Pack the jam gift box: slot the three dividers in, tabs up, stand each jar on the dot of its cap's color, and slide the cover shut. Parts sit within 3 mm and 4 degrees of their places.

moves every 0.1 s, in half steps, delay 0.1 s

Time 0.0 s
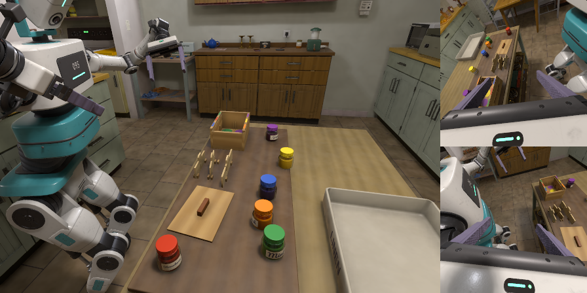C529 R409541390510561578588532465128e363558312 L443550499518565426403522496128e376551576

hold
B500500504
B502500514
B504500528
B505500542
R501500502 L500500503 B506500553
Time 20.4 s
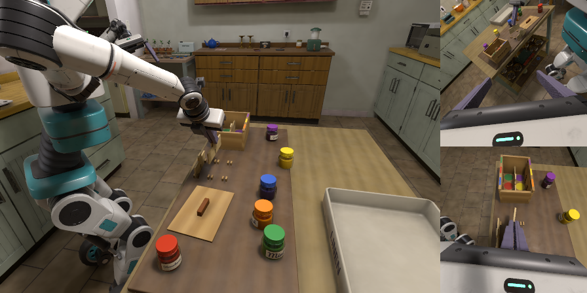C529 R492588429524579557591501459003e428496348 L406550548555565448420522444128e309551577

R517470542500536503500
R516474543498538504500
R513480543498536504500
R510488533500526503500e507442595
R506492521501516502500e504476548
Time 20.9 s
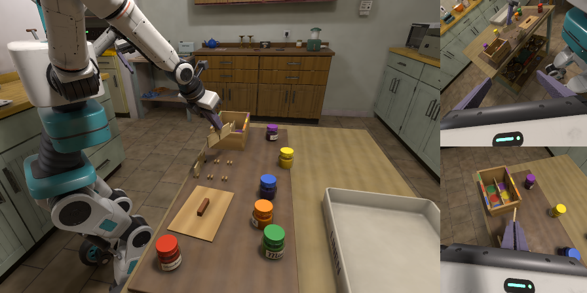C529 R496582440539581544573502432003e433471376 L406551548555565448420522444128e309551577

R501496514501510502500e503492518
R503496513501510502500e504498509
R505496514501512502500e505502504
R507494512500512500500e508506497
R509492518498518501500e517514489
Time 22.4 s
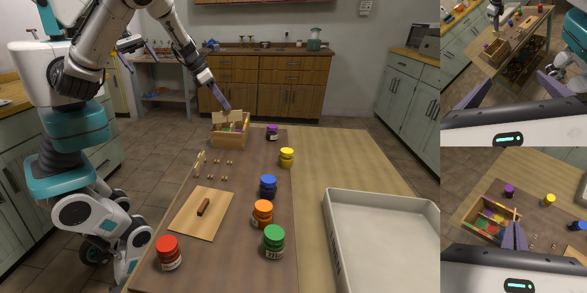C529 R505576467553585505507502400003e457482401 L406550548555565448420522444128e309551577

R512506549500534503500e549556563
R509514541500530503500e550570552
R506522528498522501500e539564538
R505520516500512500500e525546523
R502510509500506500500e514526512
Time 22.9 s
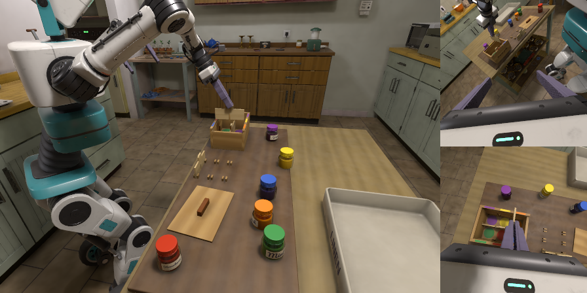C529 R507579477550586490481500402003e467495413 L406551548555565448420522444128e309551577

R501504504
hold
R500500500
hold
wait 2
R500506500
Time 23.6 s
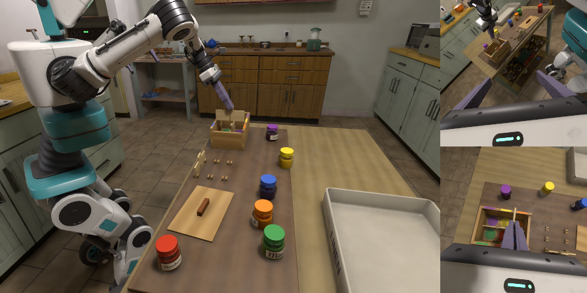C529 R507580478550586489479500402003e469498414 L406550548555565447420522444128e309551577

R500512500
R498520501
R498526501501500502500
R499532498
R499538498
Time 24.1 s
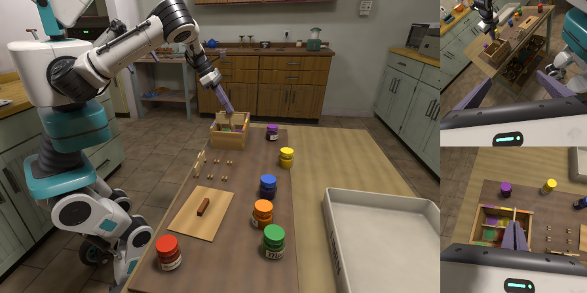C529 R507585478549586489478500402003e469499415 L406550548555565447420522444128e309551577

R500538500e510524507
R500540500e512528506
R500540500e509526506
R500538500e508524507
R500538500e508524507
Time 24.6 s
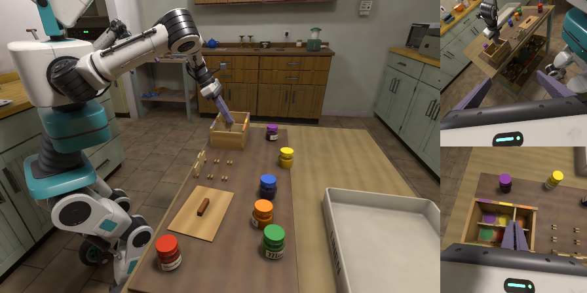C529 R507597478549586489478500402003e472507417 L406551548555565448420522444128e309551577

R500536500e508522507
R500528500
R499520498
hold
hold
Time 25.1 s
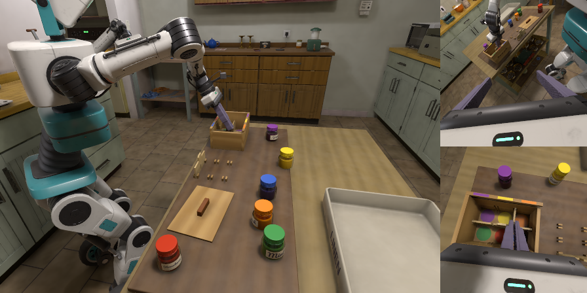C529 R507603478549586490479500402003e473510418 L406550548555565447420522444128e309551577

hold
hold
R500500500500498500510
R500500500500498500505
hold
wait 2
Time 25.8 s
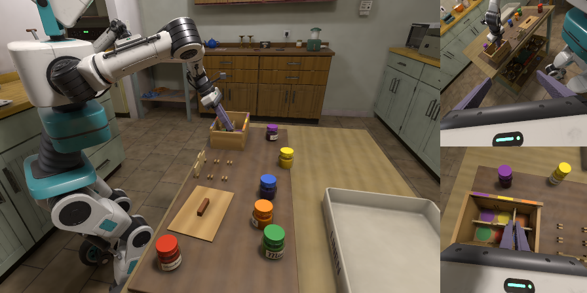C529 R507603478550586490479501402007e473510418 L406550548555565447420522444128e309551577

hold
hold
hold
hold
hold
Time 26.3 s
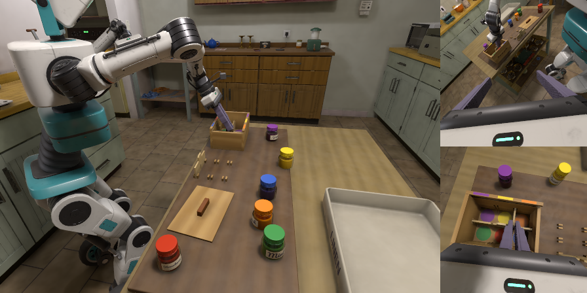C529 R507603478549586490479500402007e473510418 L406550548555565447420522444128e309551577

hold
hold
hold
R501488502
R501470502
R500448500
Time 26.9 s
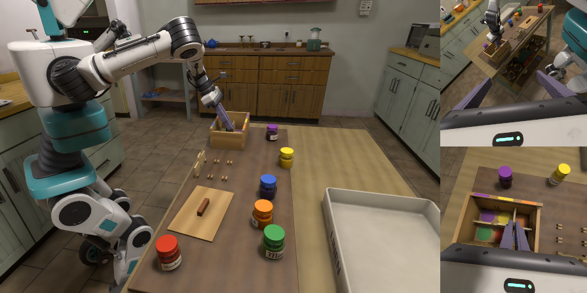C529 R507602478550586490479501402007e473510418 L406550548555565447420522444128e309551577

R499434498498498501518e492474483
R497436492498486501500e494476462
R492450483500474500500e495480441
R487464473500466500500e496488425
R482474463500464500500
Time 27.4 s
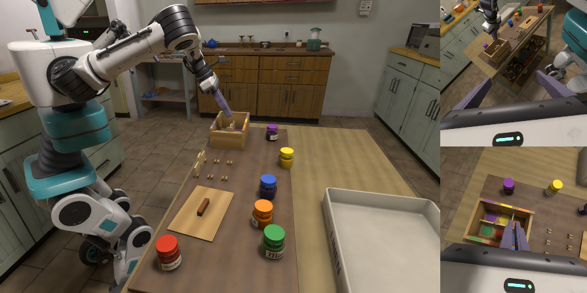C529 R506586475550586498496500400025e471503405 L406550548555565447420522444128e309551577

R480484457500464500500
R478488454500464500500
R476494453498464501500
R476496455498464501500
R476500455500464500500
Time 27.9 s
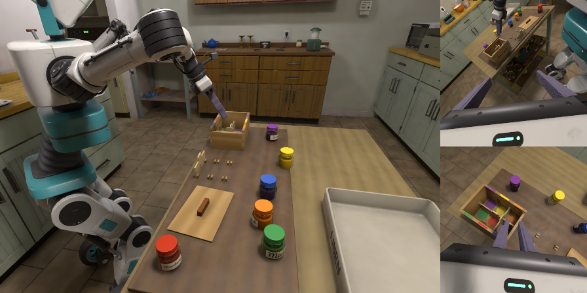C529 R499583462548586515531500405025e466508379 L406550548555565447420522444128e309551577

R475502454500464500500
R475504454498464501500
R475504454498464501500
R475506454497464500500
R475508454499464498500
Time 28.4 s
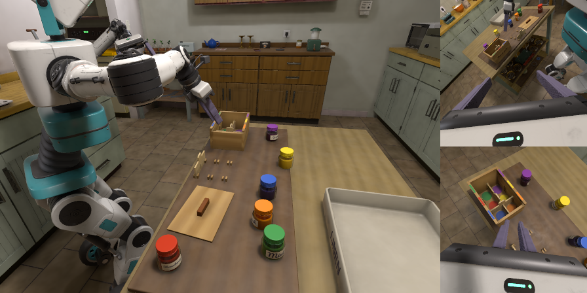C529 R492583450540586531561500421025e455528355 L406550548555565447420522444128e309551577

R475510454500464500500
R475512454498464501500
R475514454498464501500e438588472
R473514455500462500500e436570476
R473516452499462498500e437564483
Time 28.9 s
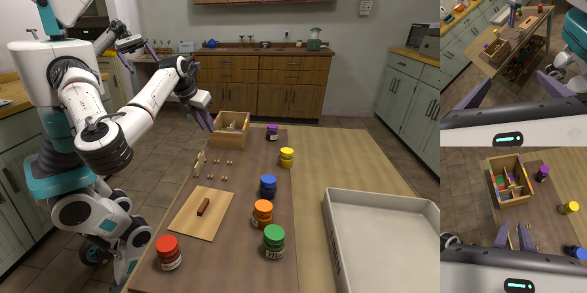C529 R485586439528586542582501443025e442551346 L406550548555565447420522444128e309551577

R473520452497464500500e444552490
R474524457498464501500
R475528461498466501500
R482528471498474501500
R489528483499482498500
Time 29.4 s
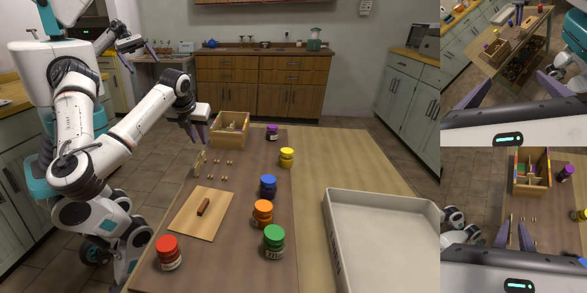C529 R478592427513586549596500473025e426565343 L406550548555565447420522444128e309551577

R494520492
R498510497498498501500
hold
hold
hold
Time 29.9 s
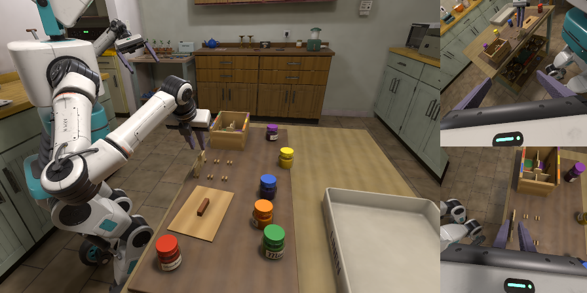C529 R477596426510587549598501478025e423567343 L406550548555565447420522444128e309551577

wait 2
R501520502
R502538506
R502542509
R502536509
R501524504
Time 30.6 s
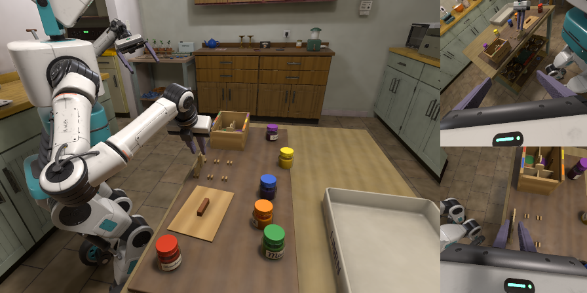C529 R478603427510587549598500479025e421568343 L406550548555565448420522444128e309551577

R498512501502500499475
R500506500
hold
hold
hold
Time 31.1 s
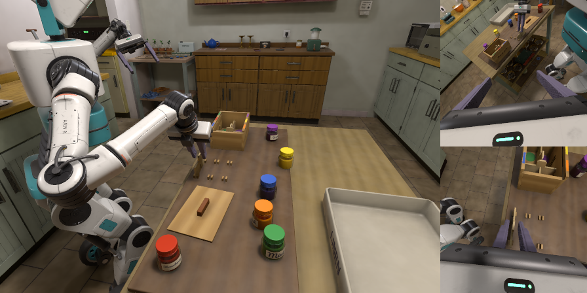C529 R478606428511586549598500478008e420569343 L406550548555565447420522444128e309551577

hold
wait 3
Re500506503
Re499528516
Re499548528
Re497554535
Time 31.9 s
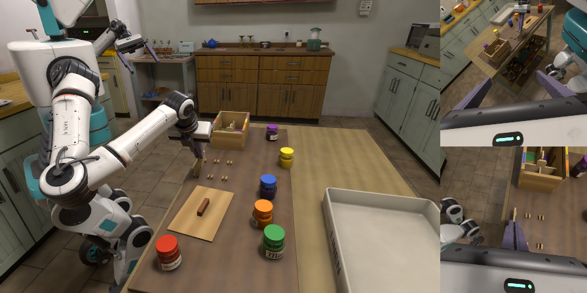C529 R478606428511586549598500479003e420572344 L406550548555565448420522444128e309551577

Re499552538
Re499550541
Re501548544
R500484500e513526530
R500462500e527498509
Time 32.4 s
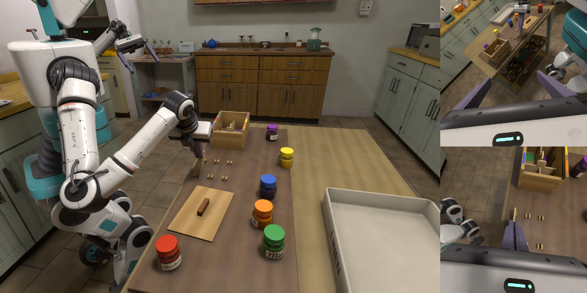C529 R477605428511586549598500479003e420587356 L406550548555565447420522444128e309551577

R504446505498512501500e537484502
R510438513500526500500
R517440525500534500500
R521446537500536500500
R525452546500536500500
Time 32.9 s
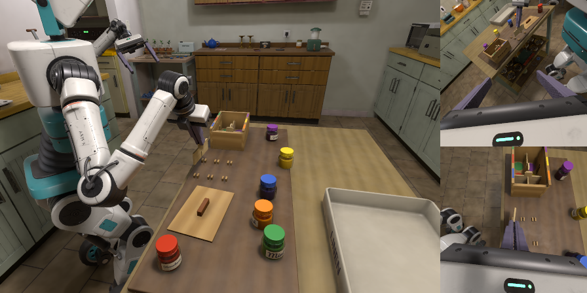C529 R479592430518587546593500463003e430582356 L406550548555565447420522444128e309551577

R525458552502536499500
R527464555503536500500
R527468558503536500500
R523476550503532500500
R520482540503526500500e547442522
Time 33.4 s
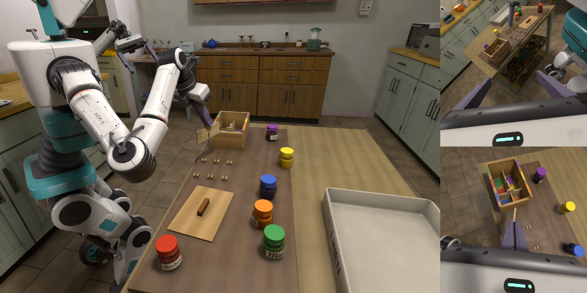C529 R487581444533587537575499434003e450562357 L406550548555565448420522444128e309551577

R518486534503522500500e542494548
R518488539503522500500e544524574
R523486550502528499500e551522592
R527482558500534500500e554510610
R529482561500536500500
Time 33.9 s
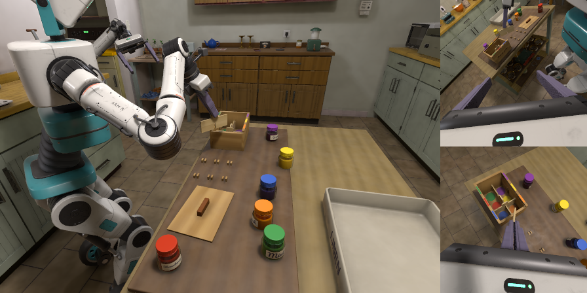C529 R493577455541587528556500417003e464558372 L406550548555565448420522444128e309551577

R529484561500536497500e536502609
R527488562500536497500e531476592
R526492561502536499500e525458579
R528494559502536499500e520450573
R528498559502536499500e515452572
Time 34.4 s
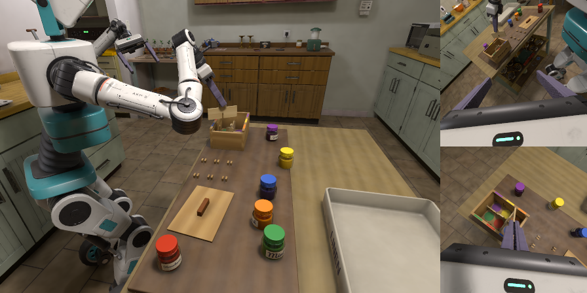C529 R501573473549587510521499402003e475552404 L406550548555565448420522444128e309551577

R526502561502536499500e507462578
R526508561503536500500e499472581
R525514559503534500500e494478580
R522522551502530499500e491480567
R514530537502520499500e493484543
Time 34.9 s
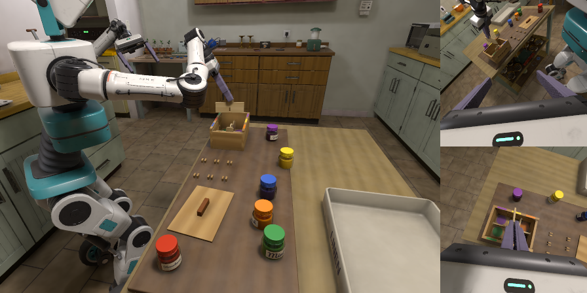C529 R509575489549587493487500401003e475543425 L406551548555565448420522444128e309551577

R509528521502512499500e496490521
R504520509e499494506
R501510504501500502500e501492502
hold
hold
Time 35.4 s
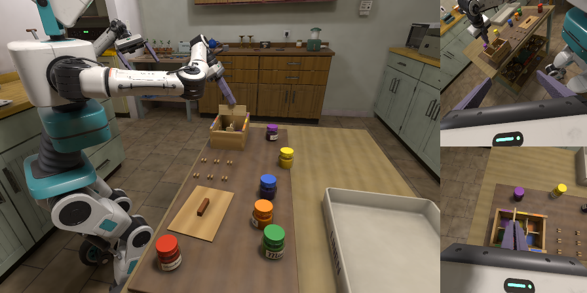C529 R511580493549586489479500402003e475541428 L406551548555565448420522444128e309551577

hold
hold
hold
R498506501
R497514500e502494496
R499522498e502496493
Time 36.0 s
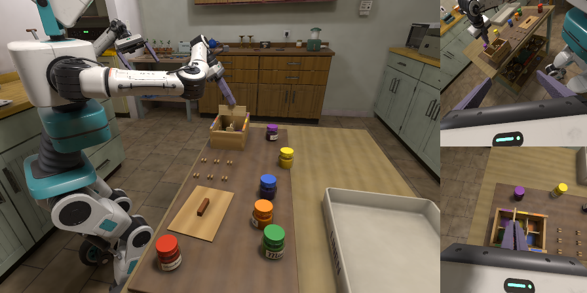C529 R510582493549586489479500402003e475541427 L406550548555565447420522444128e309551577

R500526500500502500500e501500494
R500534500e501500494
R500538500e502494493
R500538500
R500538500
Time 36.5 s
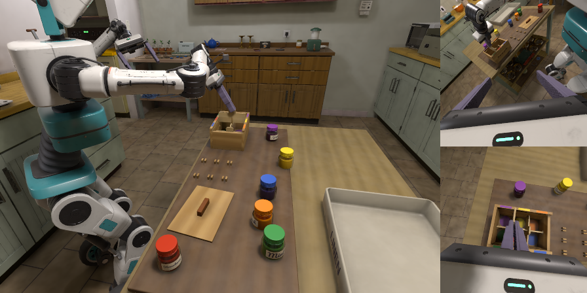C529 R510591493549586489478500402003e475541426 L406551548555565448420522444128e309551577

R500540500
R500540500
R500538500
R500536500
R500530500
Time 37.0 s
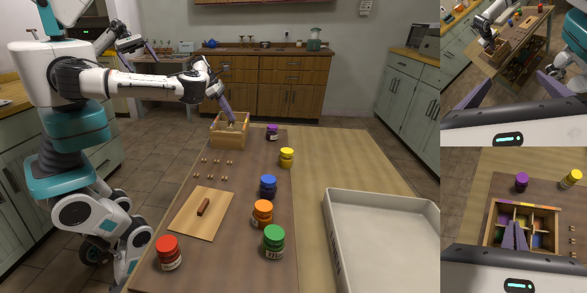C529 R510600493549586489478500402003e475545425 L406550548555565447420522444128e309551577

R500522500
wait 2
R500502500
hold
R500502500500500500510
R500502500500500500505
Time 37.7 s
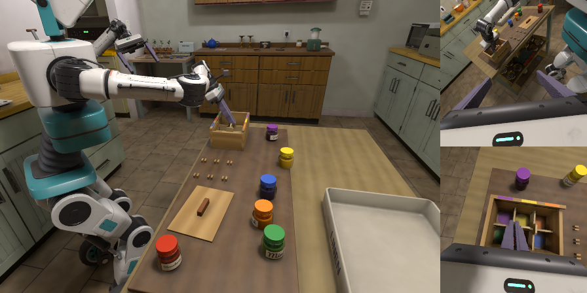C529 R510604493549586489478500402003e475547425 L406550548555565447420522444128e309551577

hold
hold
hold
R500500500
hold
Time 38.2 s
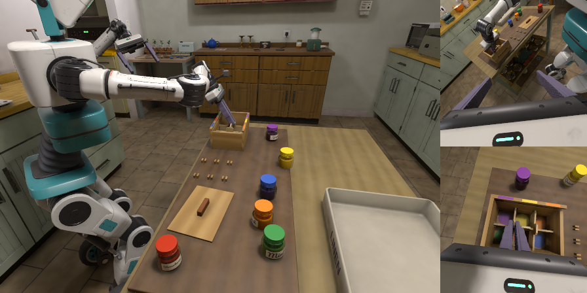C529 R510604493549586489478500402007e475547425 L406550548555565447420522444128e309551577

hold
hold
hold
hold
hold
hold
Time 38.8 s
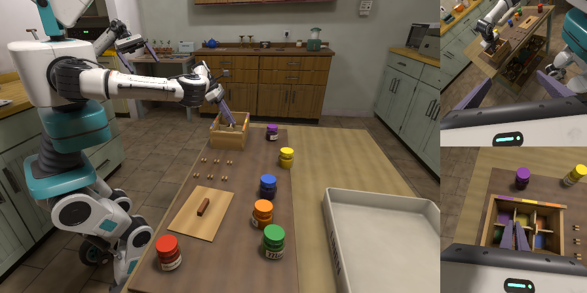C529 R510604493549586489478500402007e475547425 L406550548555565447420522444128e309551577

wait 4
R500486500
R500468500
R500448500
R502434499500498500540
R516428495499486498540
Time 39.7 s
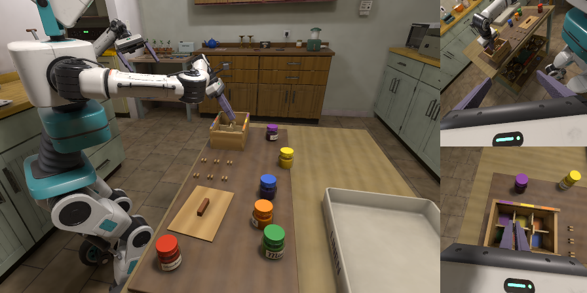C529 R510594493549586489479500402007e475542425 L406550548555565447420522444128e309551577

R534436489500474497540
R555458480500468497540
R568478473502468496526
R574494471501468494500
R575504473501468494500
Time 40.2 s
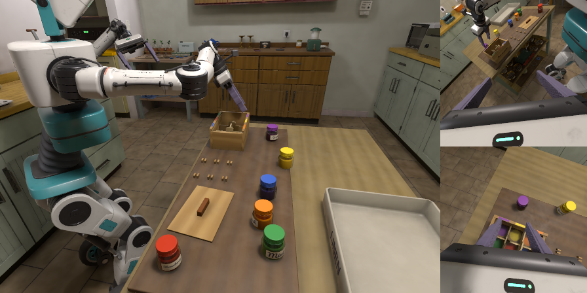C529 R523584488553585503503501400067e477538414 L406550548555565447420522444128e309551577

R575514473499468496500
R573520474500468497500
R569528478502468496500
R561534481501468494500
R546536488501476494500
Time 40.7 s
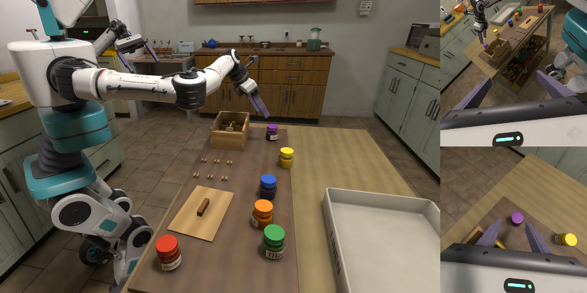C529 R544590480552583520536500407067e477541399 L406550548555565447420522444128e309551577

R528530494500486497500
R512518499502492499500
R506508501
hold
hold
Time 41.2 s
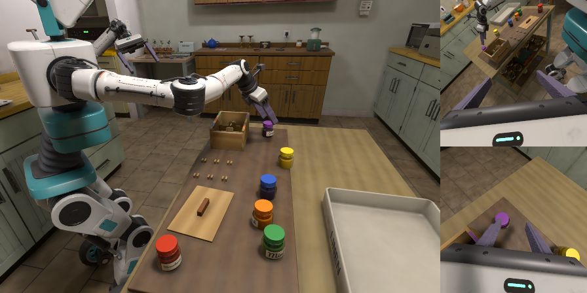C529 R548595480552582525543500410067e476543398 L406550548555565448420522444128e309551577

hold
hold
hold
R489496529500492500500
R479492559500484500500
R480496566500484500500
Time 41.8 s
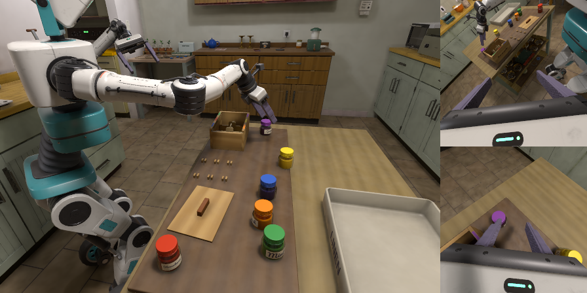C529 R546594486550582528548501412067e477543401 L406550548555565448420522444128e309551577

R485504552499486498500
R492506532499490498500
R497504515500496500500
hold
hold
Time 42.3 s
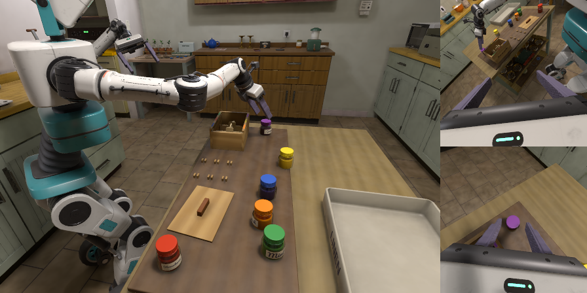C529 R544595494548582531554500416067e477543406 L406550548555565447420522444128e309551577

R500500500
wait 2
R504522502
R509542506
R510548507e499512516
R510540507
R505526504
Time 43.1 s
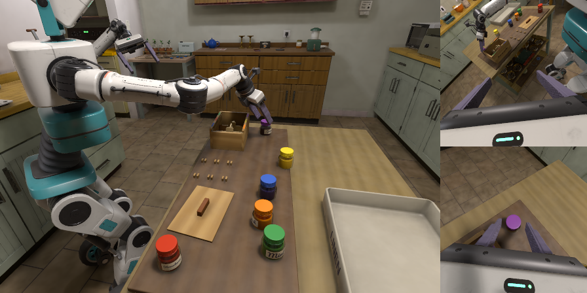C529 R546603495548582531554500416067e477546409 L406550548555565447420522444128e309551577

R501514502500500500470
R500504500
R500502500
hold
hold
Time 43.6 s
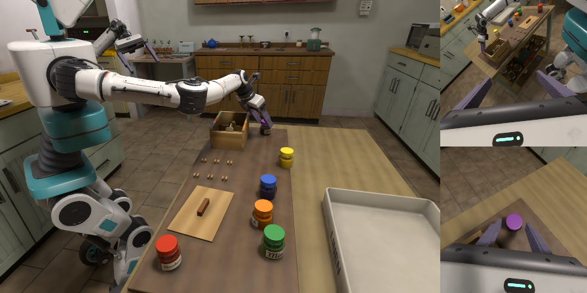C529 R546606495548582531554500416052e476547409 L406550548555565447420522444128e309551577

hold
hold
hold
R500478500
R499454498
R493428500
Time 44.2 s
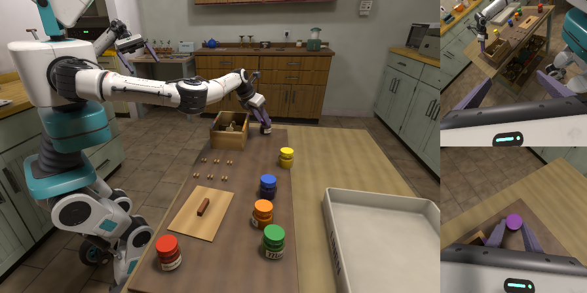C529 R546601495548582531554500416044e477545409 L406551548555565447420522444128e309551577

R484416502
R468412504
R452420507
R436434506
R425450504
